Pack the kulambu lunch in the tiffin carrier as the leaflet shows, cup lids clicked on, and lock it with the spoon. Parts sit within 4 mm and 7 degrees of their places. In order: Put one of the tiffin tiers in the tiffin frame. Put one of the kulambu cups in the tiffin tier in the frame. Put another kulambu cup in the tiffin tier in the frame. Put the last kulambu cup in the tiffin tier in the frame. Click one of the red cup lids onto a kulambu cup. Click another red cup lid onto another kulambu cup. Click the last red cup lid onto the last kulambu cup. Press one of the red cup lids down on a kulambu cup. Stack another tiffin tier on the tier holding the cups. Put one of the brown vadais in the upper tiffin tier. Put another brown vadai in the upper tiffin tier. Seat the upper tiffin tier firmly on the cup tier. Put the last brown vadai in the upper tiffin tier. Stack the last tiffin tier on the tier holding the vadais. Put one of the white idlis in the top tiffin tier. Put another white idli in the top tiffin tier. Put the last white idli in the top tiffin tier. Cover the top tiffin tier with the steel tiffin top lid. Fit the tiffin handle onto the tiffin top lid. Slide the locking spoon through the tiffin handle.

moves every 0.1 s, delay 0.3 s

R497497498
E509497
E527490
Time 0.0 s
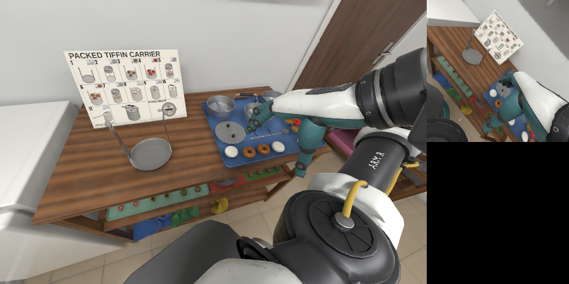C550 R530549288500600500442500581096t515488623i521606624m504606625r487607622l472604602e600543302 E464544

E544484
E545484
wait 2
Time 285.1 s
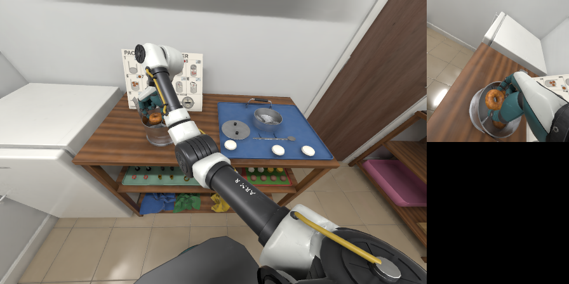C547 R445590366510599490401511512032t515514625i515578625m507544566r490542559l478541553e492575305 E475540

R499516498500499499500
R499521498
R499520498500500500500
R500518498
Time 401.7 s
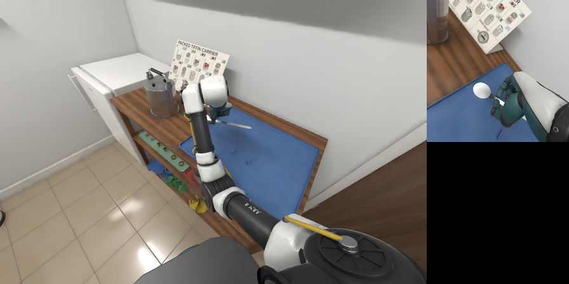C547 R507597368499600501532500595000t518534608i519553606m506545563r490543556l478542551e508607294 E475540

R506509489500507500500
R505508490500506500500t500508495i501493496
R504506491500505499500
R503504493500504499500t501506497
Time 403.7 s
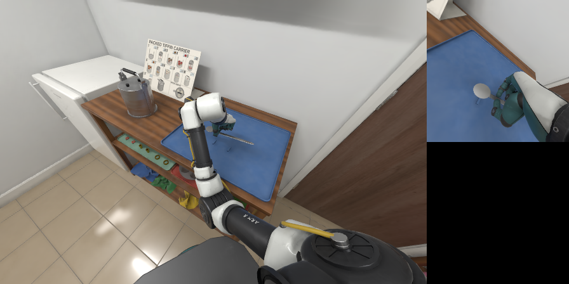C547 R511605361500600501552500585000t517534607i519555608m506545563r490543556l478542551e507615287 E475540

hold
hold
hold
hold
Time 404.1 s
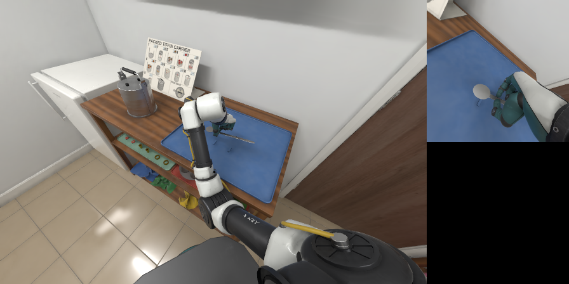C547 R512606360500600500552500585000t517535607i519555608m506545563r490543556l478542551e508614285 E475540

hold
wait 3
R500507499501502502500
R500516499502503504500
R501521498503504505500
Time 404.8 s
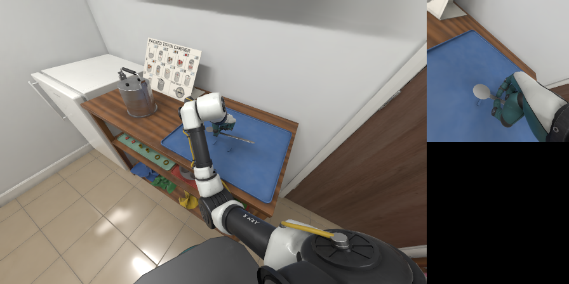C547 R512606360500600500552500585000t517535607i519555608m506545563r490543556l478542551e508614285 E475540

R500521498504504505500t502509495
R500520498503504504500
R500517499502503503500
R500514499502502502500
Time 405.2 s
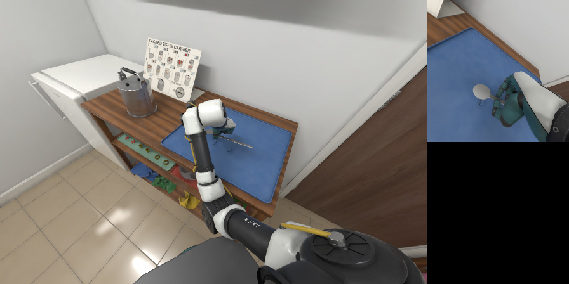C547 R512612360495600503555500583000t517535607i519555608m506545563r490543556l478542551e510618282 E475540

R500511499
R499507499
R499505499
hold
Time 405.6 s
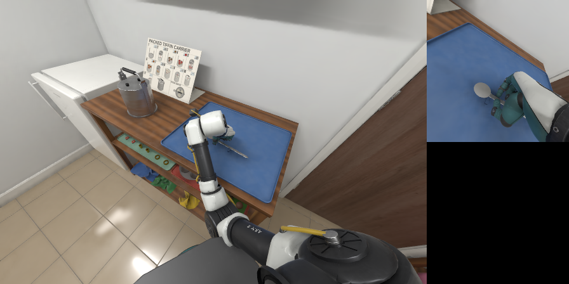C547 R512620360491599507559500581000t518535607i519555608m506545563r490543556l478542551e513622276 E475540

hold
hold
Rt501507496i501496498
Rt500502499i500499500
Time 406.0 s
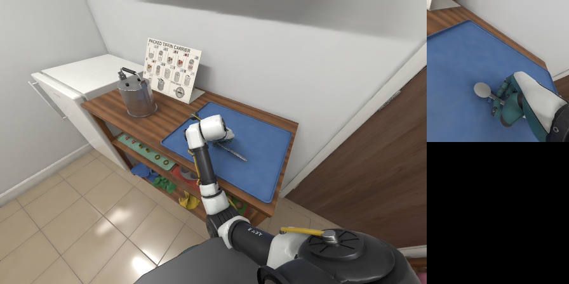C547 R511623360491599507559500581000t518535607i519555608m506545563r490543556l478542551e513623274 E475540

Rt500499500i500501500
Rt500496501i500503500
Rt500494501i499505500
Ri499508500m500499505r500498504l501498503
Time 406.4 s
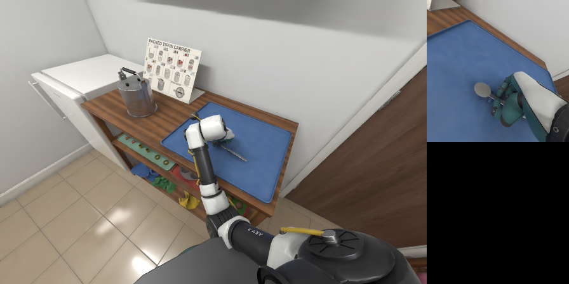C547 R511623360491599507559500581000t518535607i519555608m506545563r490543556l478542551e513623274 E475540

Rt500498499m500498507r500499504l500499503
Rm500499508r500498507l501498505
Rm500500506l500499503
Rt500500499m500500504r500500504
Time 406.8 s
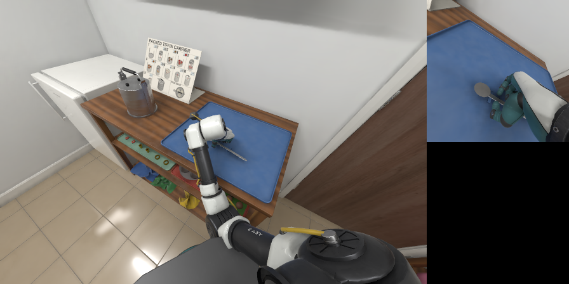C547 R511623361491599507559500581008t518529608i518562608m506544565r490542558l478541553e513623275 E475540

Rm500500503r500500502l500500502
Rr500500502
Rr500500502
R500496499r500500502l500500502
R500484499
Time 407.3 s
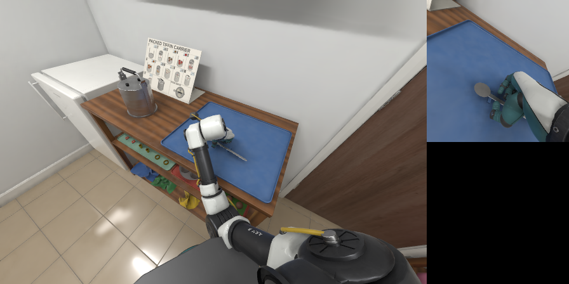C547 R511623361491599507559500581009t518530606i518564608m506543573r490541564l478540557e513623275 E475540

R500470499
R499460498l501499500
R499459498
R499474499
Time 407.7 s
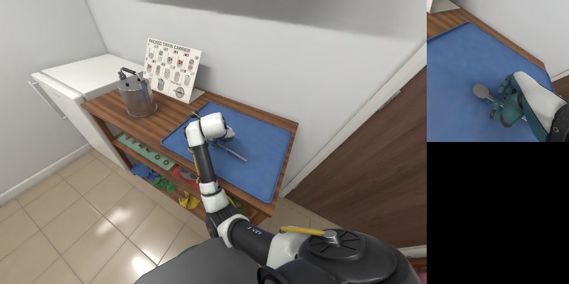C547 R512619361491599507559500581009t518530606i518564608m506543574r490540566l478540559e513622276 E475540

R500489499
hold
hold
hold
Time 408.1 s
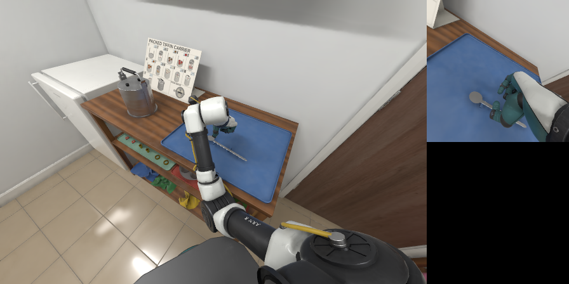C547 R512606360491599507559500581009t518530606i518564608m506543574r490540566l479539559e509616283 E475540

Rt500497504i499504505
Rt500487514i497517515
Rt501475518i497532516
Rt501466512i499535508
Rt498472504
Rt497483499
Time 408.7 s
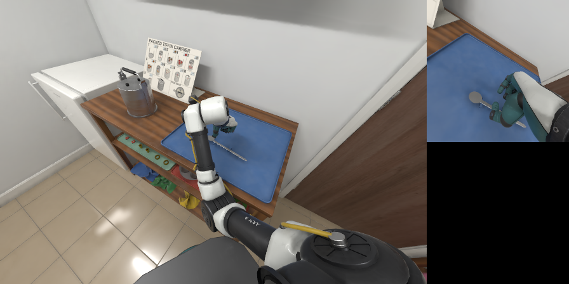C547 R512606360491599507559500581012t518528609i517567612m506543574r490540566l479539559e509616284 E475540

hold
Ri500501500
hold
hold
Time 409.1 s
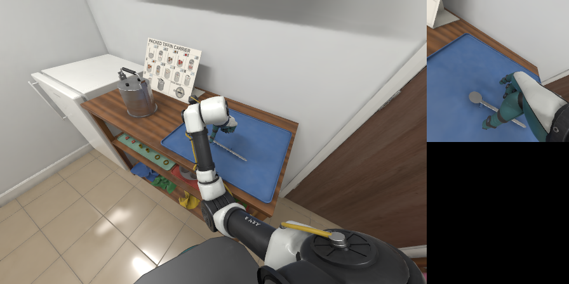C547 R512606360491599507559500581069t516489624i515605624m506543574r490540566l479539559e509616284 E475540

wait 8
R497497500496501495500t500505501i500490502
R496496501493501489500t500511501i500483502
R496498499492501486500t500515501i500484501
R498501497492502487500t499513500i500489500
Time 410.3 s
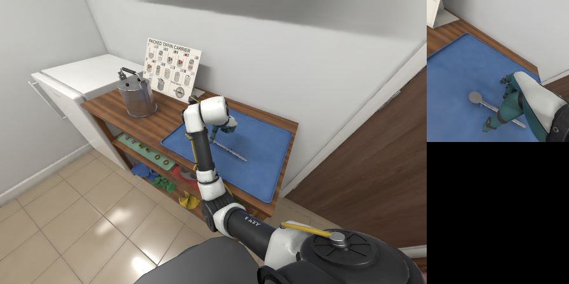C547 R512606360491599506559500580071t516488623i515605624m506543574r490540566l479539559e509616284 E475540

R499501497495501492500t499511500i500489500
R500499498498500497500t500513500i500488500
R501499498500500499500t500512500i500489500
Rt500511500i500488500
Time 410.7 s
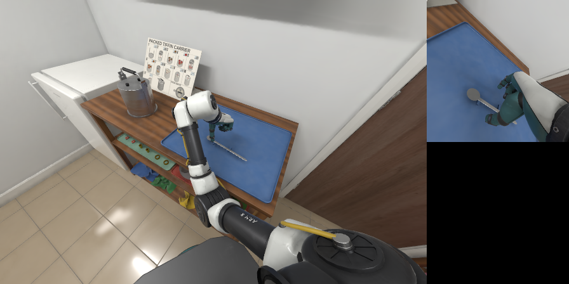C547 R511607360509599495561499579045t515505624i515586625m506543574r490540566l479539559e504612286 E475540

Rt500509500i500488500
R499498499t500509500i500492500
Rt500510500i500494500
Rt500502499i500495499
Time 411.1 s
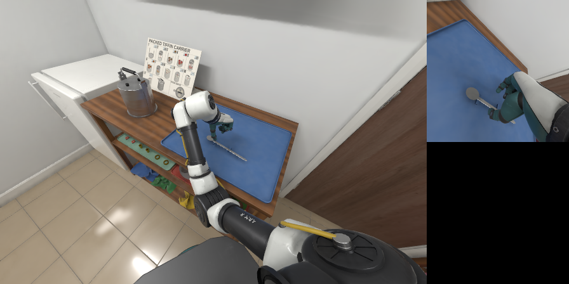C547 R512607360511599494561498579024t515518625i515571626m506543574r490540566l479539559e504612286 E475540

Rt501512497i502484496m500500498r500500498l500501499
R500499499t500504499i500495499m499500500r500500499l500501500
R500507499t501514497i502489496m500500498r500500498l500501499
R499516499t500496501i499506501m500500501r500500501l500500501
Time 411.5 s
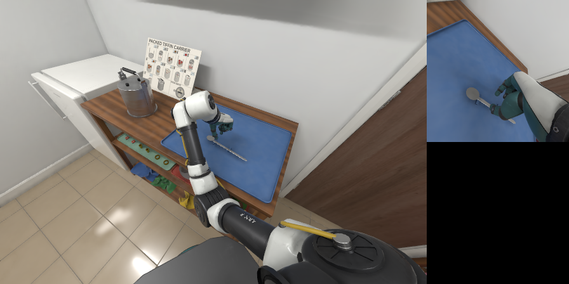C547 R511607360511599494561498579011t515527624i515562625m506543574r490540566l479539559e504612286 E475540

R499521499500501500500t500497502i499508502m500500501
R500521499
R500518499
R500514498
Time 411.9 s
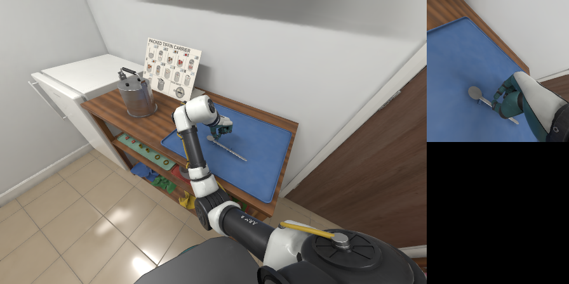C547 R511612360511599494561498579000t516534623i516555623m506543573r490540565l479540559e505613284 E475540

R499510498
R499507499
R499503499
hold
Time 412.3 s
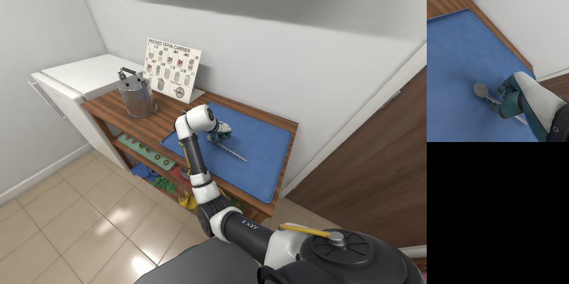C547 R511619360511599494562498579007t515531625i516562625m506544574r490540566l478539560e506617280 E475540

R500501499
hold
Rt500506499i500496500
R500500499t500507500
Ri500495500
R500499499t501505500i501495500
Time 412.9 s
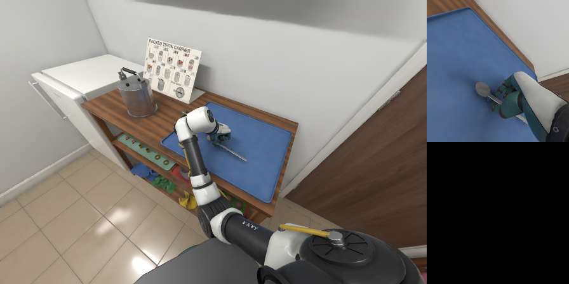C547 R511621360510599494562498579007t515531625i516562625m506544574r490540566l478539560e507617280 E475540

Rt501506499i501495500
Rt501504499i501497499
R500499499t501509497i501494497m500500498r500500498l500500499
Rt501513496i501490496m500500497r500500497l501500497
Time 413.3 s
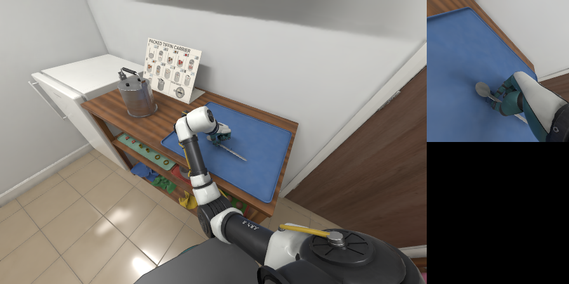C547 R511620360510599494562499579001t514535625i516558626m506544574r490540566l478539560e507617280 E475540

Ri501489496m500500497
Rt502512496m500500497r500500497l501501497
Rm500500497r500500497l501500498
Rm500500497l500500498
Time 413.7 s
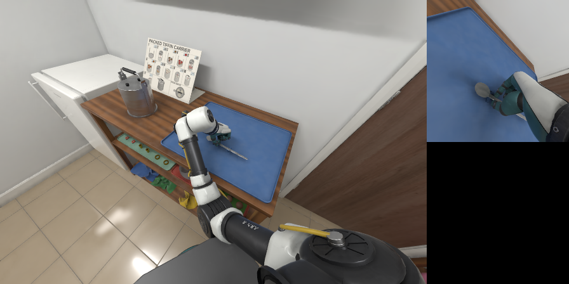C547 R511620360510599494562498579000t514537625i516557625m506544573r490540565l479539558e507617280 E475540

Rm500500497r500500497l500500498
R500497499
R500489499m500500497r500501497l500501498
R500478500
R503470512i502488496m500500497r500501498l500501498
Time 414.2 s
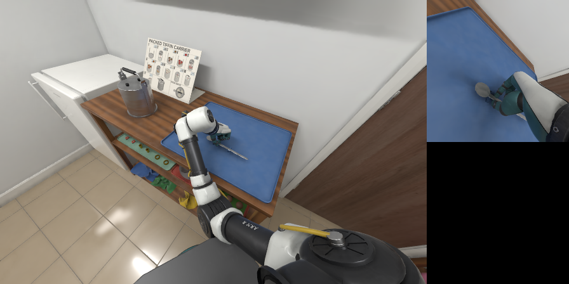C547 R511621360510599494562498579000t514537624i516557625m506544569r490540561l479540555e507617280 E475540

R508468526
R514467536500500499500m500501498r500501498
R517467538
R519466537501500499500
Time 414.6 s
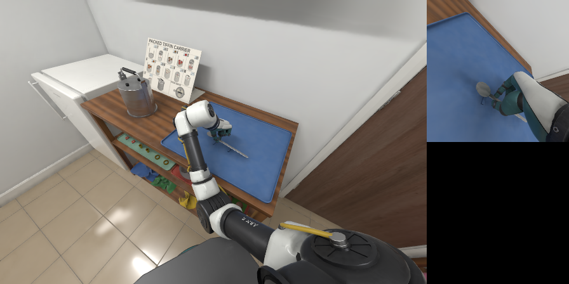C547 R512614362511599494562498579000t515537624i516557625m506544565r490541558l478541552e506614284 E475540

R520465536501500499500i502489496m500500499r499501499l500501499
R522464535501500499500
R524464533501500499500
R527464530500500499500
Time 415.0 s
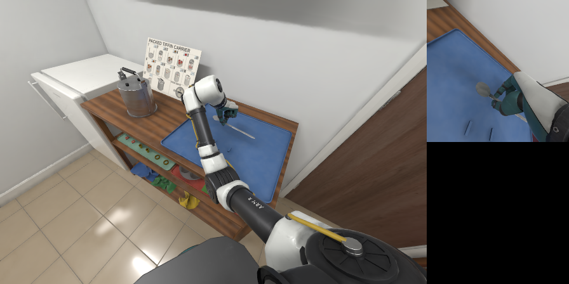C547 R519601378512599494562498579000t515537624i516557625m506545563r490542556l478541551e512603301 E475540

R529463527
R531462524500500500500
R533462519500500500500
R537462511499501500500
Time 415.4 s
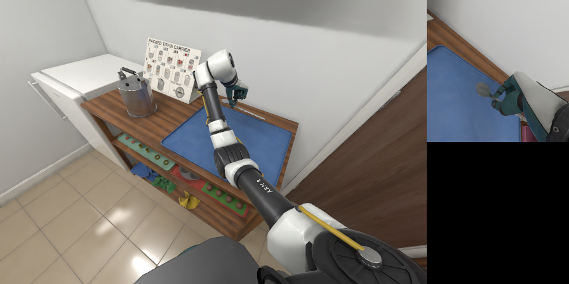C547 R529587392513599493562497579000t515537624i516557625m506545563r490543555l478542551e518587313 E475540

R539463504
R537467496499500500500
R533473490
R526480486
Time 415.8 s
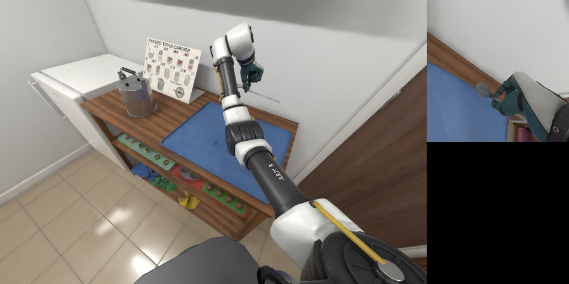C547 R544571400513599491562499578000t515537624i516557625m506545563r490543555l478542551e526571321 E475540

R518487486
R509493491
hold
R499498498
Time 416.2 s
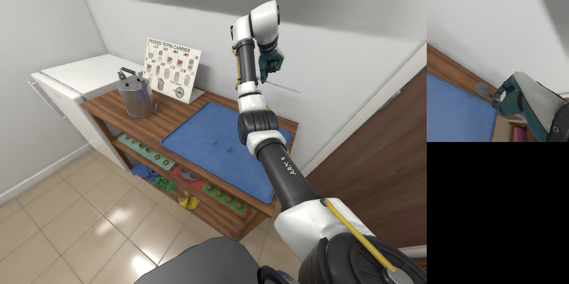C547 R558560398513599490562500578000t515537624i516557625m506545563r490543555l478542551e534565323 E475540

hold
hold
B502502500
B505506501
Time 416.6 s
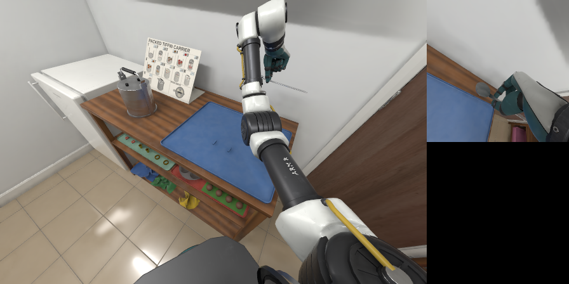C547 R560559396513599490562500578000t515537624i516557625m506545563r490543555l478542551e535565323 E475540

B508510501
B512514502
B516519503
B519523503
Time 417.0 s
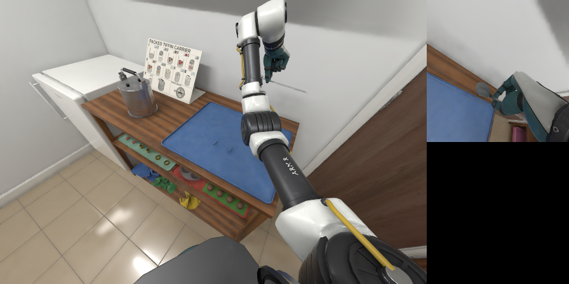C547 R560559396513599490562500578000t515537624i516557625m506545563r490543555l478542551e535565323 E475540

B522527503
B526531504
B529535504
B532538505
